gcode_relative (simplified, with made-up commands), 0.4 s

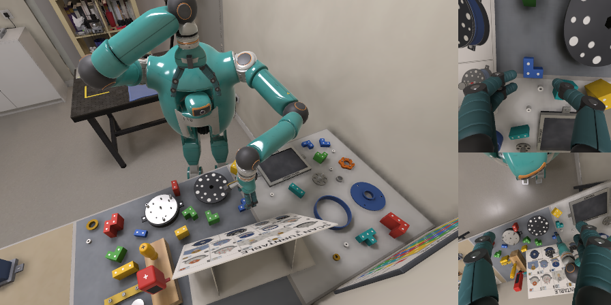R 303 30 401, 0 0 -100, 0 100 0, 126, tips 0 -75 146, 12 74 147, -12 74 147. L 527 172 72, 0 0 -100, -95 -32 0, 57, tips 0 38 145, 12 -36 146, -12 -36 146. Base. Camera 903 93 787, -64 4 -76, 9 100 -2

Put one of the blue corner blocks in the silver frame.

T2 G91 G1 X3.1 Y-0.8 Z-36.5 A0.0 B0.0 C0.0 S46.1
T2 M100 (thumb) 0.0 -3.9 -0.5
T2 M100 (index) 0.0 4.3 -0.5
T2 M100 (middle) 0.0 4.3 -0.5
